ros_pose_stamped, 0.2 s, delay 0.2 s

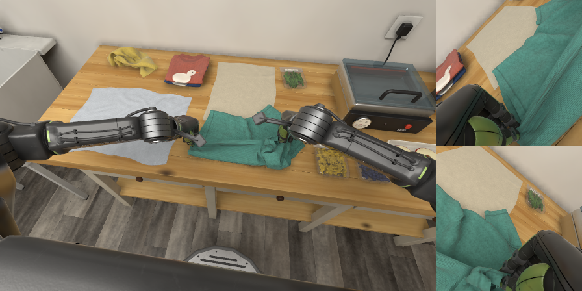R 497 -132 912, 1 -1 -100, 100 -8 1, 0, tips 15 43 124, 22 54 127, 5 43 123, -12 47 122, -27 49 109. L 470 151 869, 0 -1 -100, -97 24 0, 0, tips 17 -45 125, 21 -57 127, 4 -45 125, -12 -47 122, -28 -49 110. Base. Head 8 56. Camera 106 10 1427, 55 8 -83, 14 -99 0
right_pose: {position: {x: 0.4966, y: -0.1316, z: 0.9116}, orientation: {x: 0.736, y: 0.676, z: 0.000, w: 0.004}}
right_gripper: {position: 0.0000}
right_thumb: {thumb_x: 0.0147, thumb_y: 0.0435, thumb_z: 0.1236}
right_index: {index_x: 0.0220, index_y: 0.0536, index_z: 0.1266}
right_middle: {middle_x: 0.0047, middle_y: 0.0428, middle_z: 0.1230}
right_ring: {ring_x: -0.0124, ring_y: 0.0466, ring_z: 0.1217}
right_little: {little_x: -0.0271, little_y: 0.0487, little_z: 0.1095}
left_pose: {position: {x: 0.4703, y: 0.1505, z: 0.8691}, orientation: {x: 0.615, y: -0.788, z: 0.003, w: 0.006}}
left_gripper: {position: 0.0000}
left_thumb: {thumb_x: 0.0166, thumb_y: -0.0453, thumb_z: 0.1245}
left_index: {index_x: 0.0214, index_y: -0.0571, index_z: 0.1273}
left_middle: {middle_x: 0.0040, middle_y: -0.0453, middle_z: 0.1247}
left_ring: {ring_x: -0.0123, ring_y: -0.0469, ring_z: 0.1219}
left_little: {little_x: -0.0280, little_y: -0.0487, little_z: 0.1095}
base: {forward: 0.0000, left: 0.0000, turn_left: 0.000}
head: {pan: 0.141, tilt: 0.977}

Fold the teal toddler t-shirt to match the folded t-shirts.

right_pose: {position: {x: 0.4864, y: -0.1419, z: 0.9154}, orientation: {x: 0.737, y: 0.676, z: -0.001, w: 0.004}}
right_gripper: {position: 0.0003}
right_thumb: {thumb_x: 0.0213, thumb_y: 0.0827, thumb_z: 0.0983}
right_index: {index_x: 0.0184, index_y: 0.0251, index_z: 0.1119}
right_middle: {middle_x: 0.0052, middle_y: 0.0349, middle_z: 0.1179}
right_ring: {ring_x: -0.0124, ring_y: 0.0473, ring_z: 0.1217}
right_little: {little_x: -0.0270, little_y: 0.0487, little_z: 0.1094}
left_pose: {position: {x: 0.4704, y: 0.1510, z: 0.8688}, orientation: {x: 0.616, y: -0.788, z: 0.003, w: 0.006}}
left_thumb: {thumb_x: 0.0214, thumb_y: -0.0872, thumb_z: 0.0970}
left_index: {index_x: 0.0190, index_y: -0.0272, index_z: 0.1128}
left_middle: {middle_x: 0.0052, middle_y: -0.0342, middle_z: 0.1181}
left_ring: {ring_x: -0.0123, ring_y: -0.0477, ring_z: 0.1219}
left_little: {little_x: -0.0279, little_y: -0.0491, little_z: 0.1095}
head: {pan: 0.139, tilt: 0.976}
